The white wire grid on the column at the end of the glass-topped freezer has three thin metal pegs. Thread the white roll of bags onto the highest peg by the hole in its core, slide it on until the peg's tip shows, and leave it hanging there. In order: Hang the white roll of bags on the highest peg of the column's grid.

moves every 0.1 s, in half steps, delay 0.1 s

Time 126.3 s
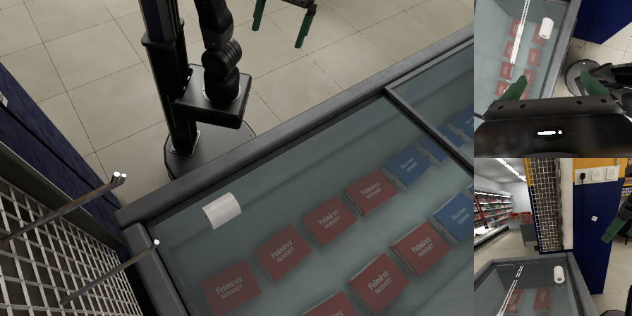C561 R528622399482590461419509558110e470591477

hold
R500510491500502500500
R498526479499504503500
R497548462498506505500
R494564447496510506500
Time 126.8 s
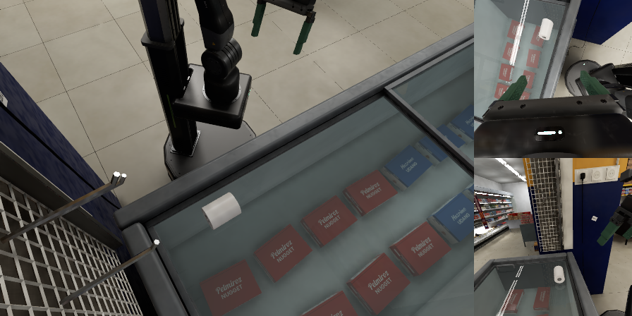C561 R528626396480590461420508559110e471591477

R492574437496512506500
R492580433497512508500
R492582433497512508500
R492584433495512509500
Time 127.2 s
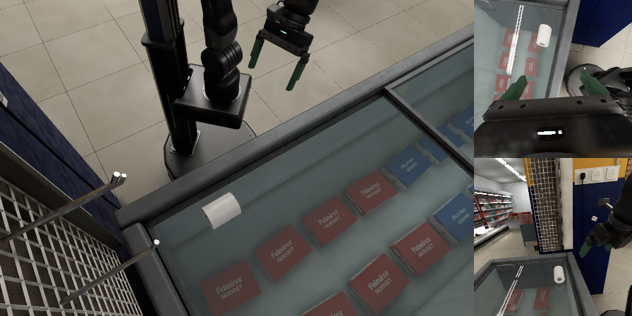C561 R526642382472588461425505566110e481589474

R491584431495512507500
R491582431495514507500
R492582433495514507500
R493582432495512509500
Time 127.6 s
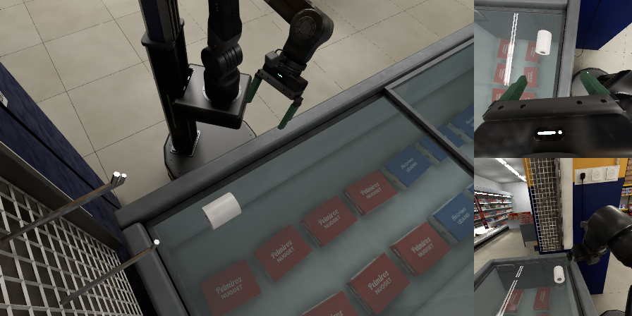C561 R524661367463585462432503573110e494588464

R493582432495512509500
R492582433496512506500
R490582434496512506500
R486582435495512507500
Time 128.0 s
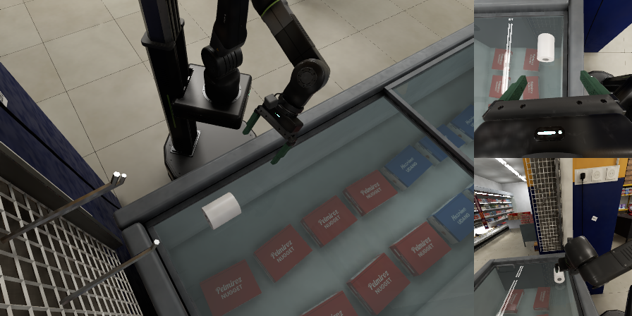C561 R522679352455582464439501579110e507590447

R481584438496510506500
R476584441496508506500
R471578450497506504500
R469570459496504502500
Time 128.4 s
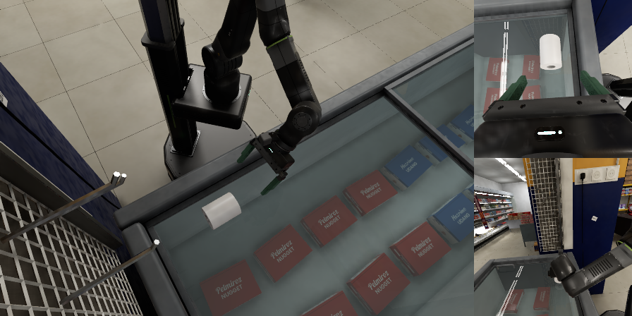C561 R517697339448578466445499584110e518597428

R471554472498502501500
R479536484
R488518493
hold
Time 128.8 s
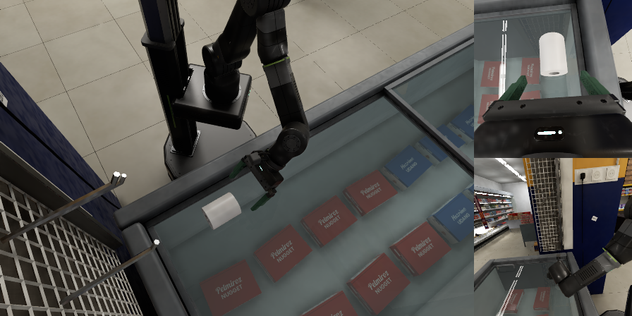C561 R512708333447578467446500584110e520602417

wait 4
R499498503
R500496504
hold
hold
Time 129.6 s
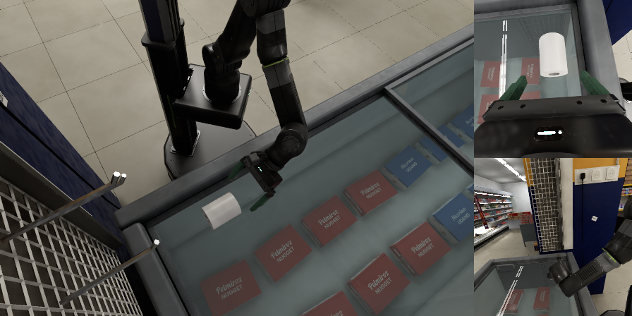C561 R511708333447578467446500584110e520602417

R497502499500500500496
R488514495
R477528489498500501490
R464544482
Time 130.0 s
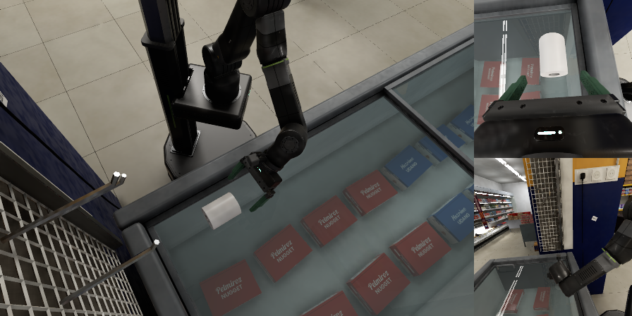C561 R510709332447578467446500584106e520603416

R457552476500500500496
R457552476
R465546479
R476534487
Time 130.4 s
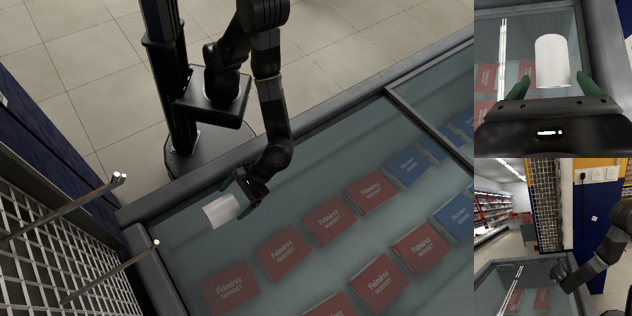C561 R502720327447578467446500584096e518608407

R483522493
R491510495
R495504498500500500497
R498500501500500500497
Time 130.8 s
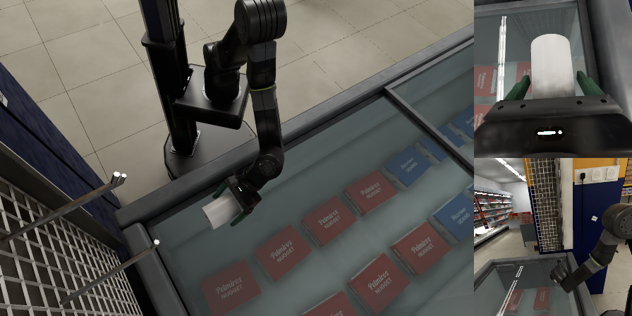C561 R498726325447578466446500584096e517611402

hold
R501498502498500501476
hold
R498500501
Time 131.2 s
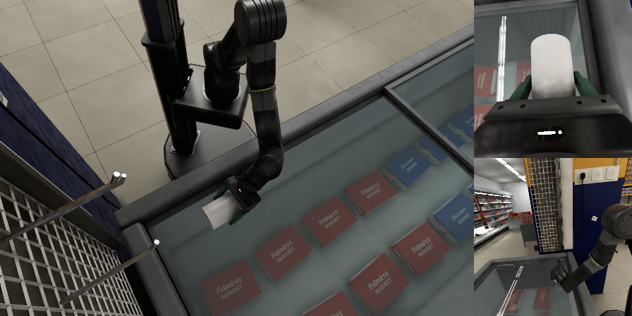C561 R498726325447577466446500584072e517611401

hold
R498500501500500500497
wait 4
R499500503
hold
hold
R499496503
R499490503e499490498
R498476501e499478498
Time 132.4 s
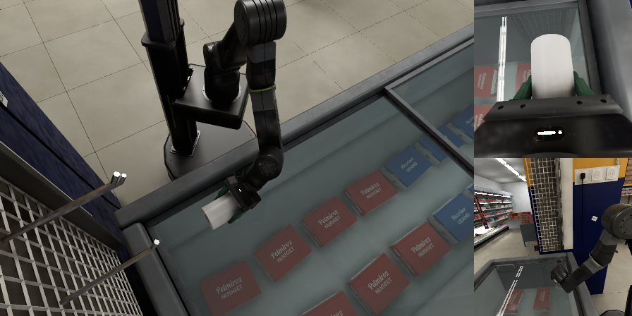C561 R498726325447577466446500584072e517611401

R500464500e499466498
R501454502e499458503
R501444502e499454507
R501446502e499454507
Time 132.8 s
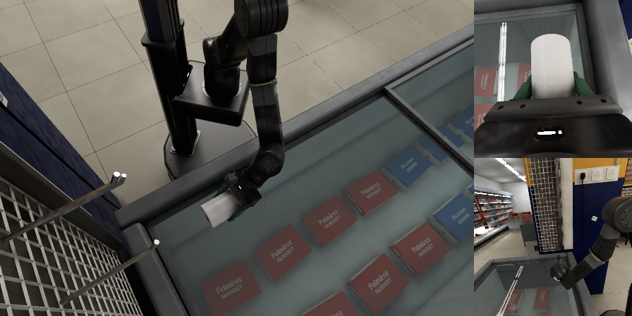C561 R498719325447578466446500584072e517604402

R501454502e501458502
R501458502e499460498
R499458503e500460500
R499458503e499460498
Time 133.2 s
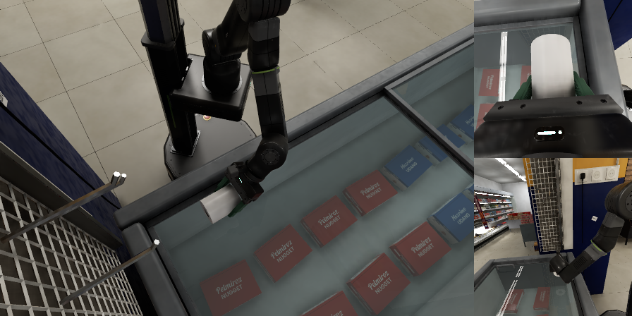C561 R498709325447578466446500584072e517595403

R499458503e499460498
R501460502e501460497
R501458502e501460497
R501456502e499458498
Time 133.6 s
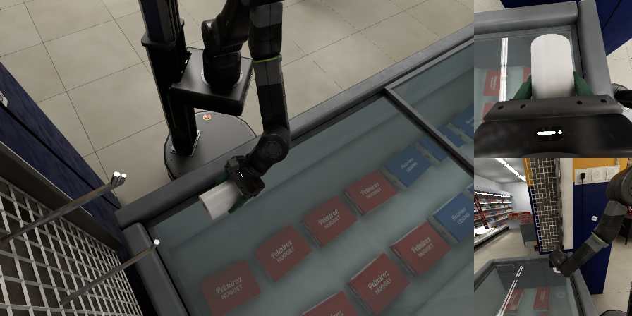C561 R498700325447578466446500584072e517586402

R499454503e500458500
R499456503e500458500
R499456503e500460500
R499458503e500460500
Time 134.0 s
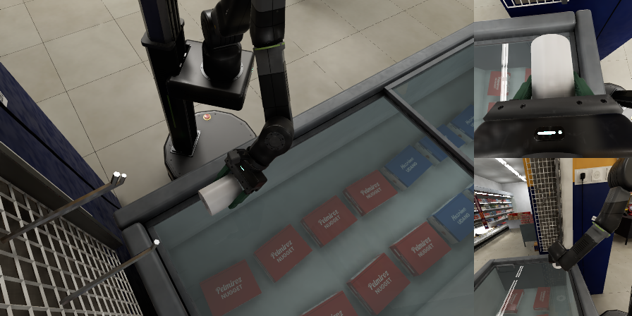C561 R498691325447578466446500584072e517576402

R501458502e499460498
R501458502e501460497
R499462503e502462495
R499472503e501470493
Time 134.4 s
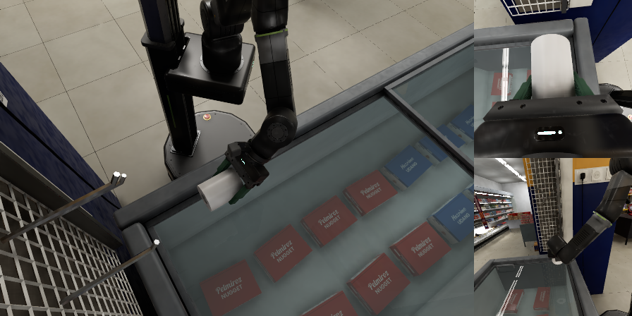C561 R498682325447578466446500584072e517568402

R498484501e501484493
hold
hold
hold
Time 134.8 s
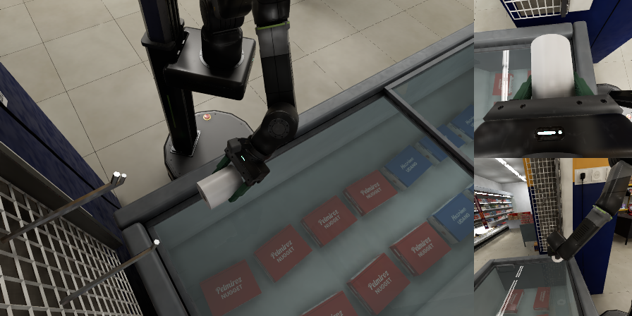C561 R498679325447578466446500584072e517563401

hold
hold
R502480499
R503460496
R503440492
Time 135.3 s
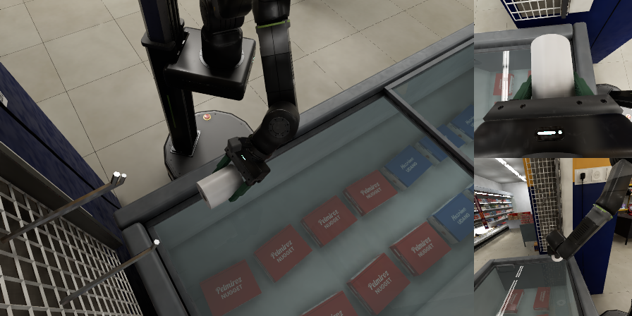C561 R498676324447578466446500584072e517563402

R503426488
R504412485
R506404484500500500500
R505400482
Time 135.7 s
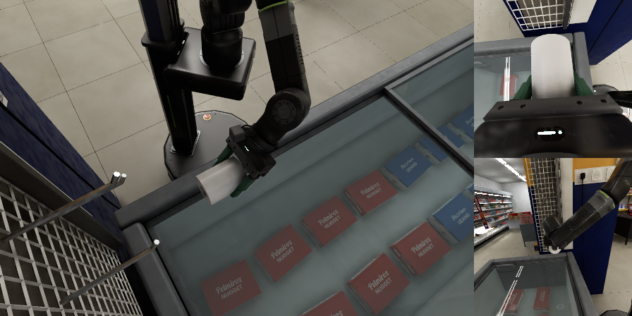C561 R499660321447578466446500584072e515558409

R505398482499500498500
R505398482
R505398482500500500500
R505400482
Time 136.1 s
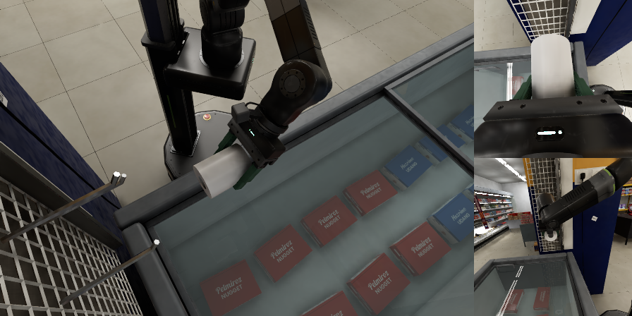C561 R500638317448578466446500584072e512553416

R505400482500500500500
R503400483
R499400480
R494400478500500500500
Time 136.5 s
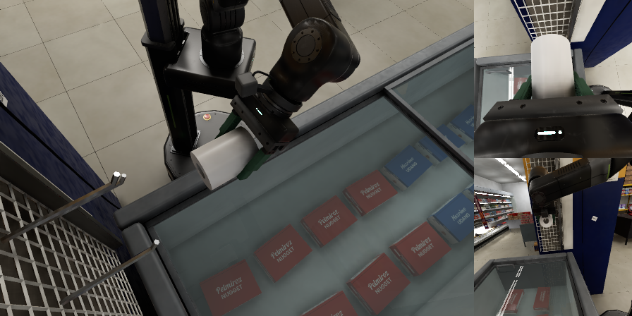C561 R501617312448579467446500584072e511552419

R486404476
R478412473
R472420474
R469434477
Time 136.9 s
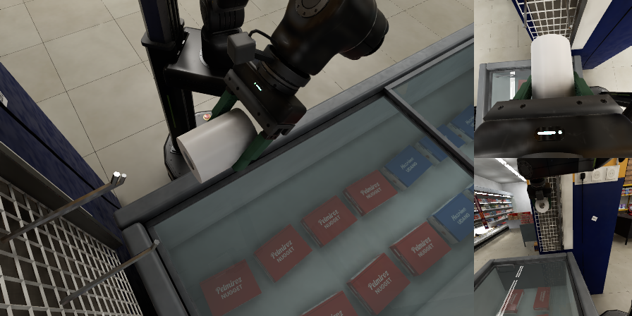C561 R497597306449579467446500584072e511553416

R471452481
R479470488
R486482494
R493490499
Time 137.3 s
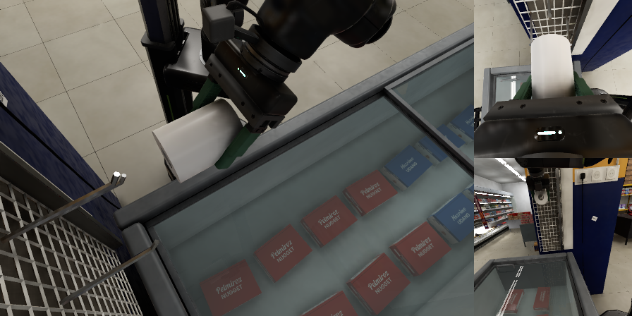C561 R492589302448579467446500584072e509555412

hold
hold
R484494494
R469490486
R457490481501500497500
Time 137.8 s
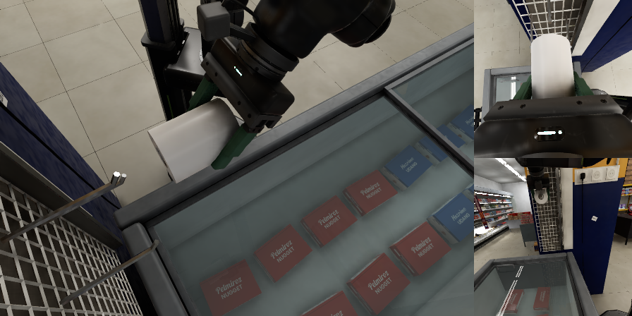C561 R490588301448579467446500584072e509556411

R455490480
R462494481
R471498485
R480500490
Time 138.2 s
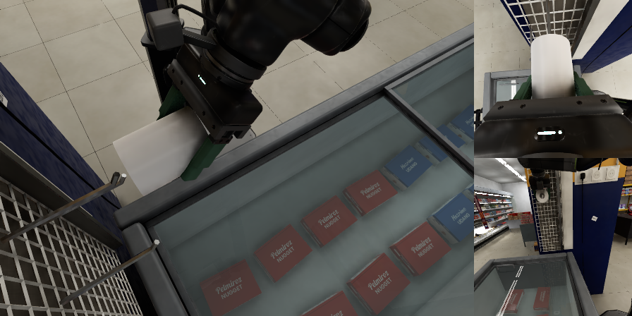C561 R481586296449580467446500584072e506558405

R483500493
R483500493
R482500491
R480498490
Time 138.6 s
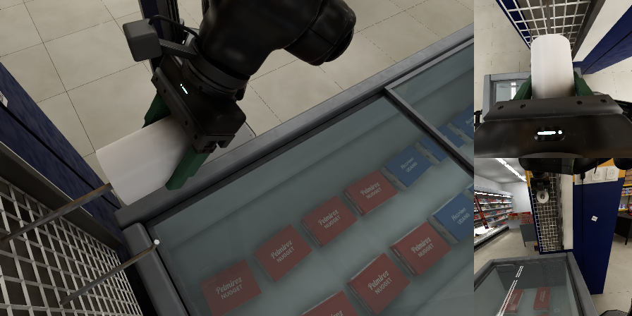C561 R477587294449580467446500584072e505560403

R476498487
R469498482
R460498477
R451500473
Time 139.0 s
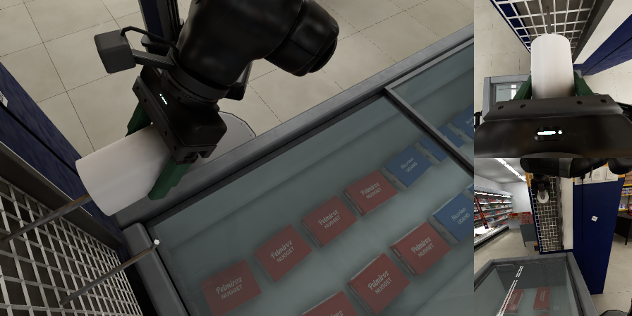C561 R471587290449580467446500584072e503563398

R448500470
R448500470
R450500471
R459508475
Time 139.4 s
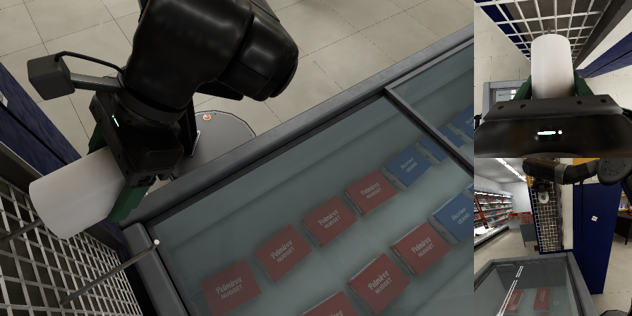C561 R460588283450580467446500584072e499571389

R469518482
R480520492
R490518498
hold
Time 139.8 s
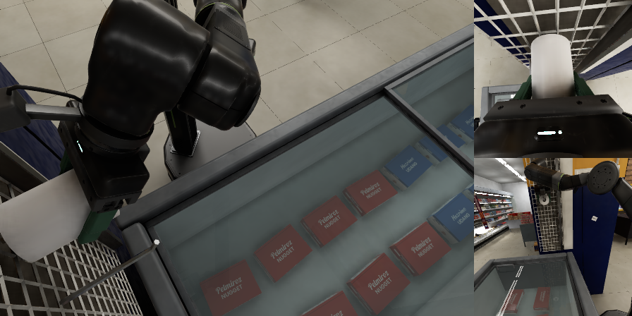C561 R453592278449580467446500584072e495577383

R501502502
hold
hold
R500498504500498500528
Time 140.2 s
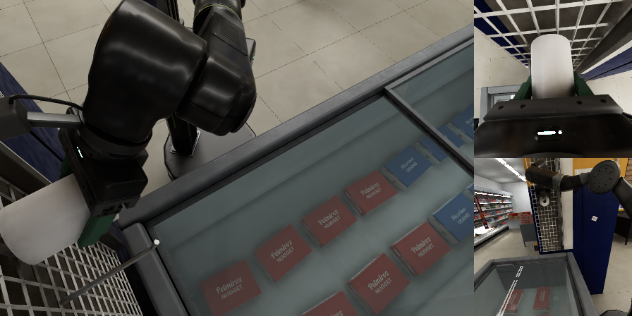C561 R452593278449580467446500584072e495576383

hold
hold
hold
hold
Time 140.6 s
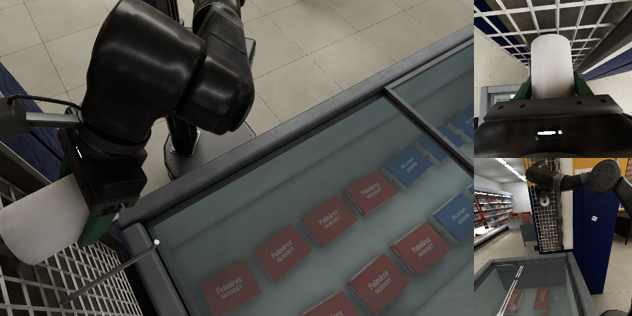C561 R452593278450580467445500584074e495576384

hold
R504498503
R512486510
R525472519
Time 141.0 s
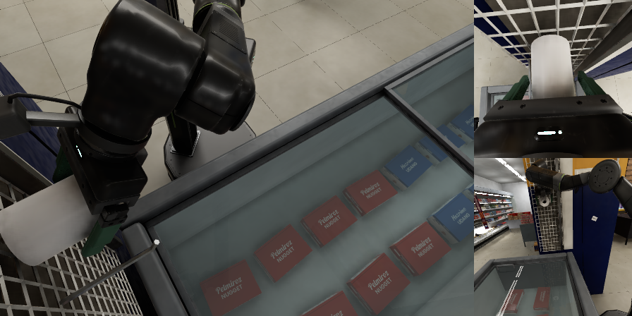C561 R452593278450580467445500584100e495576383

R544466532
R561468544
R572480552
R577492554
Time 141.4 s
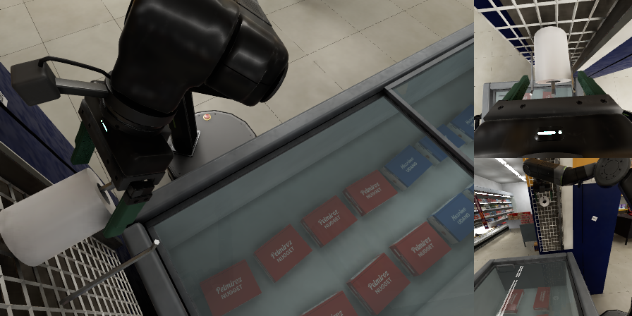C561 R461587284450580467445500584100e499570390

R574500551
R568500547
R552498537
R537498526
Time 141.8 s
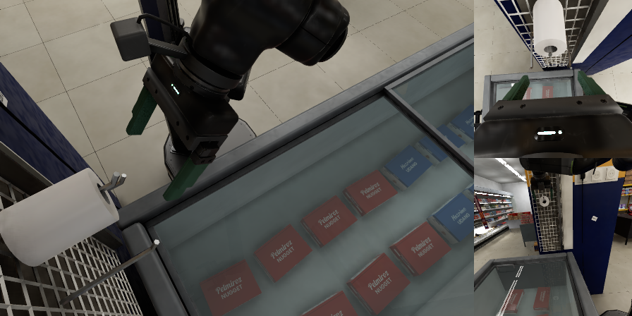C561 R477586294449580467445500584100e505560403

R518500514
R505500506
hold
hold
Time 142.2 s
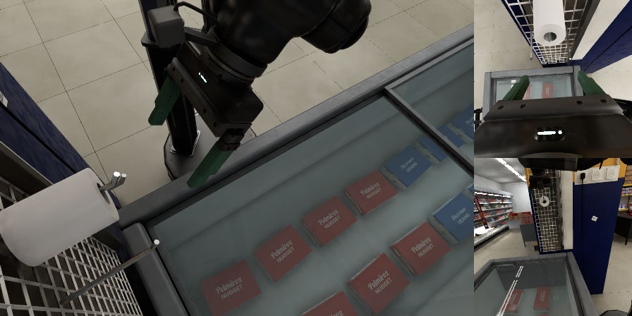C561 R482586297449580467445500584100e506558406

hold
hold
hold
hold
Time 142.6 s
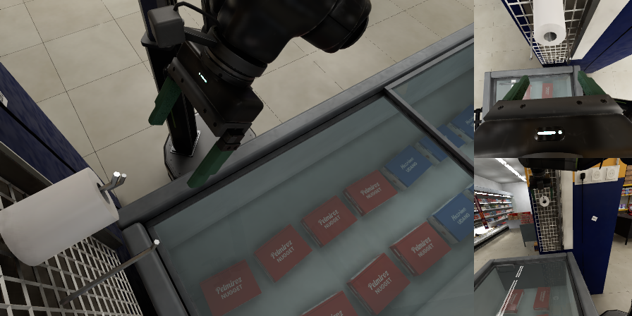C561 R482586297450580467445500584100e506558407

hold
hold
hold
hold
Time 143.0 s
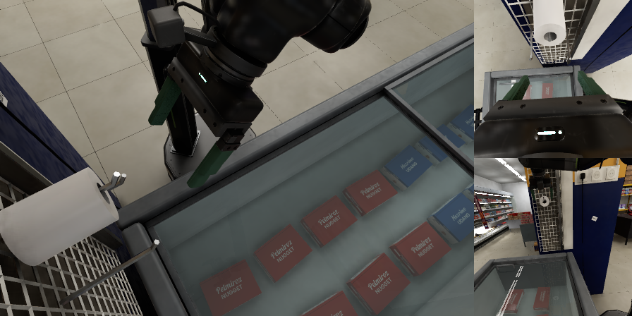C561 R482586297450580467445500584100e506558407

hold
hold
hold
hold
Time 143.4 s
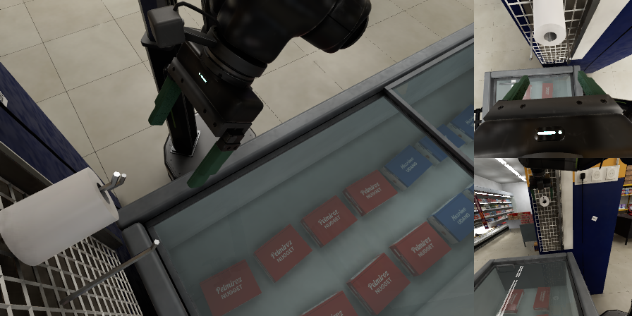C561 R482586297450580467445500584100e506558406

hold
hold
hold
hold
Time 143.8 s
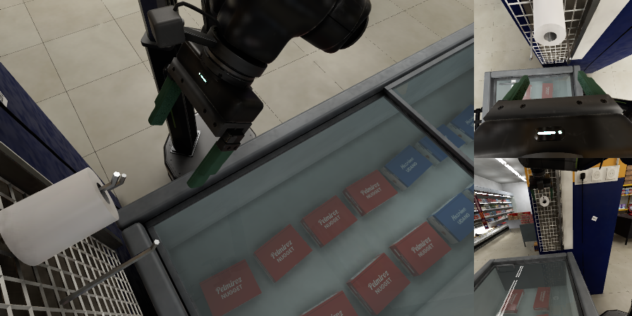C561 R482586297450580467445500584100e506558406

done
